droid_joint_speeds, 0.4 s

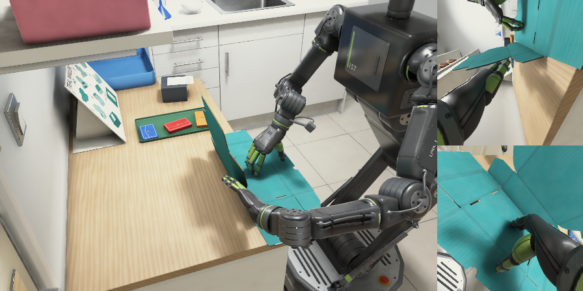R joints 24 18 -56 119 6 -94 46, 373 -20 822, -7 -4 -100, 97 24 -7, 96, tips 15 -12 123, 21 104 125, 4 106 126, -13 107 122, -28 104 102. L joints 34 29 -14 67 97 -71 -131, 598 206 885, 71 -38 -59, 33 92 -20, 29, tips 55 -104 74, 27 -144 96, 4 -153 102, -18 -145 97, -40 -122 87. Torso joints 436. Base. Camera 802 831 1589, -23 -78 -59, -95 31 -3

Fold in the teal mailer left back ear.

[0.00, 0.00, 0.00, 0.00, 0.00, 0.00, 0.00, 0.00, 0.000, 0.000, 0.000, 0.000, 0.000, 0.000, 0.002, 0.000, -0.002, 0.000, 0.000, 0.000, 0.000, 0.000, 0.000, 0.42, 0.07, -0.34, -0.75, -0.38, -0.26, 1.34, 0.69, 0.007, 0.003, 0.000, 0.000, 0.000, 0.000, 0.000, 0.000, 0.000, 0.000, 0.000, 0.000, 0.000, 0.000, 0.000, 0.000, 0.000, 0.000, 0.000]
